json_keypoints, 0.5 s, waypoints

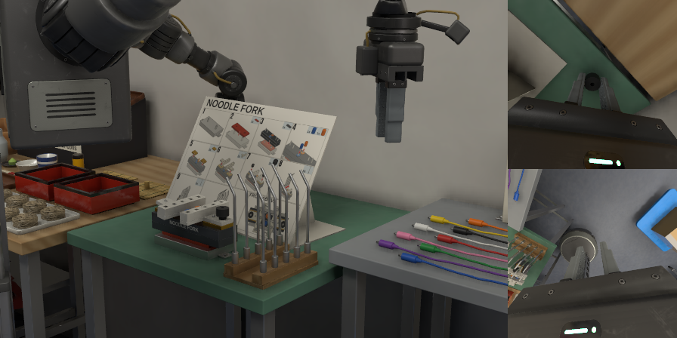R 440 -401 351, -1 0 -100, -17 -99 0, 28. L 520 591 21, 0 0 -100, 50 87 0, 26. Base. Camera -57 -1295 549, 31 92 -24, 95 -32 0
{"right": {"points": [441.1, -401.4, 470.7, 444.6, -377.6, 350.7, 436.4, -424.8, 350.7]}, "left": {"points": [520.2, 590.7, 141.3, 531.1, 610.5, 21.2, 508.4, 570.7, 21.3]}, "base": [0.0, 0.0, 0.000]}

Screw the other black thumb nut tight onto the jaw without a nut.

{"right": {"points": [440.9, -401.6, 470.7, 444.4, -377.8, 350.7, 436.2, -425.0, 350.7]}, "left": {"points": [520.4, 591.3, 317.1, 529.0, 607.0, 197.0, 511.0, 575.4, 197.1]}}
